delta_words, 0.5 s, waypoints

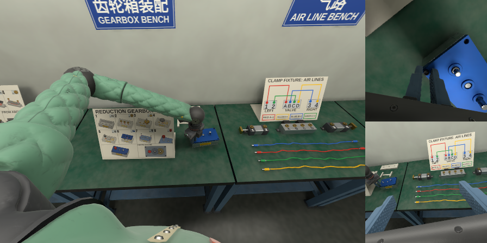R 656 223 108, -17 50 85, 98 -1 20, 110. L 61 707 500, 0 100 0, 70 0 71, 14. Base. Head 16 47. Camera 1595, 0 73 68, 100 0 0

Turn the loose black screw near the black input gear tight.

R right 0 tipaway 0 L right 0 cw 7 close 14 B500500500 E500500
